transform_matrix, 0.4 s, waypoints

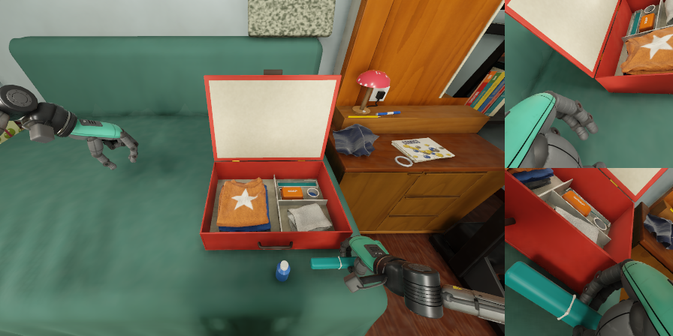R 432 -269 60, 8 0 -100, 100 3 8, 22, tips 15 29 124, 24 65 125, 6 65 125, -10 42 56, -22 42 51. L 619 360 269, 1 0 -100, -69 73 -1, 34, tips 15 -23 125, 24 -71 125, 7 -72 126, -10 -40 66, -22 -39 59. Base. Head 0 27. Camera 207 0 623, 73 0 -68, 0 -100 0
right matrix: -0.034 0.996 0.084 0.432 0.999 0.034 0.000 -0.269 -0.003 0.084 -0.996 0.060; gripper: 0.022; thumb: 0.015 0.029 0.124; index: 0.024 0.065 0.125; middle: 0.006 0.065 0.125; ring: -0.010 0.042 0.056; little: -0.022 0.042 0.051
left matrix: -0.726 -0.688 0.010 0.619 -0.688 0.726 0.003 0.360 -0.009 -0.005 -1.000 0.269; gripper: 0.034; thumb: 0.015 -0.023 0.125; index: 0.024 -0.071 0.125; middle: 0.007 -0.072 0.126; ring: -0.010 -0.040 0.066; little: -0.022 -0.039 0.059
base: 0.000 0.000 0.000
head: -0.001 0.479

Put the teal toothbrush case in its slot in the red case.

right matrix: -0.026 0.996 0.085 0.437 1.000 0.026 0.000 -0.266 -0.002 0.085 -0.996 0.111; gripper: 0.008; thumb: 0.015 0.041 0.121; index: 0.023 0.060 0.124; middle: 0.006 0.059 0.123; ring: -0.010 0.041 0.057; little: -0.021 0.042 0.051
left matrix: -0.726 -0.688 0.003 0.619 -0.688 0.726 0.003 0.360 -0.004 0.000 -1.000 0.269; ring: -0.010 -0.041 0.065; little: -0.021 -0.039 0.059
